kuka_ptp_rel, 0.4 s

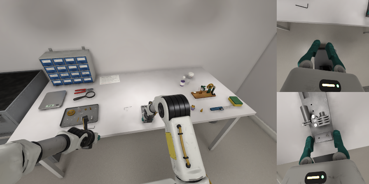R joints 0 46 1 98 -13 14 17, 564 -173 777, 38 -3 -92, -7 -100 0, 52. L joints 115 13 119 146 -31 12 18, 388 149 916, 49 -11 -86, -21 -98 1, 15. Torso joints 580. Camera 27 -14 1493, 76 -13 -64, -17 -99 0

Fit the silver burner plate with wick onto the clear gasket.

R: PTP_REL {A1 3.90, A2 -0.88, A3 5.04, A4 -3.68, A5 -2.11, A6 9.95, A7 0.09}
R: GRIP(12.3)
L: PTP_REL {A1 -0.60, A2 -0.32, A3 -0.66, A4 0.01, A5 0.29, A6 -0.35, A7 -0.24}
SET_torso({t1 1.1})
